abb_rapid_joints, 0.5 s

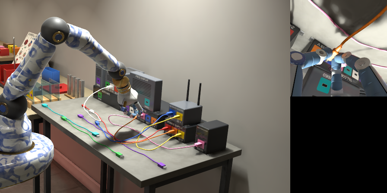R joints 57 26 51 113 -20 24 -101, 574 -85 78, 48 10 -87, -23 97 -2, 4, tips 0 -21 145, -1 0 144, -8 0 148. Torso joints 414. Base. Camera -424 -1419 653, 59 75 -28, 80 -60 6
MoveAbsJ [57.2,26.3,51.2,112.6,-20.0,24.0,-101.0], vmax, fine, tool0;
g_MoveTo 3.8;
Set_thumb [0.0,-20.7,144.5];
Set_index [-0.5,0.4,144.5];
Set_middle [-8.4,-0.2,148.2];
Set_torso [414.0];
Set_base [0.0,0.0,0.0];

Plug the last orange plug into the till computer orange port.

MoveAbsJ [39.3,31.0,33.9,106.2,-27.3,20.2,-83.8], vmax, fine, tool0;
g_MoveTo 53.8;
Set_thumb [0.0,14.9,119.7];
Set_index [-39.1,-22.7,92.6];
Set_middle [38.7,-22.1,89.3];
